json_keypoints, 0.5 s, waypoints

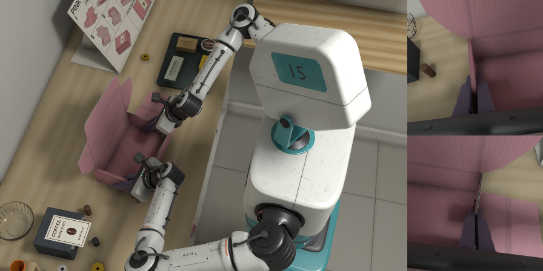R 531 -192 845, 58 -4 -81, -7 -100 0, 3. L 540 38 852, 71 -5 -71, -7 -100 0, 8. Base. Camera 83 718 2399, 14 -51 -85, -95 -30 2
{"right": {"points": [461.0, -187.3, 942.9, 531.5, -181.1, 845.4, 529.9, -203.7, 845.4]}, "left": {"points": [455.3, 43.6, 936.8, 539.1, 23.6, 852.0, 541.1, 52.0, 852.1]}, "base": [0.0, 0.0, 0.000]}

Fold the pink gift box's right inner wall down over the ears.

{"right": {"points": [462.1, -187.4, 943.7, 532.3, -169.6, 845.4, 529.1, -215.2, 845.4]}, "left": {"points": [454.2, 41.7, 933.5, 539.6, 26.2, 850.0, 541.0, 46.2, 850.1]}, "base": [-0.5, 0.0, 0.000]}
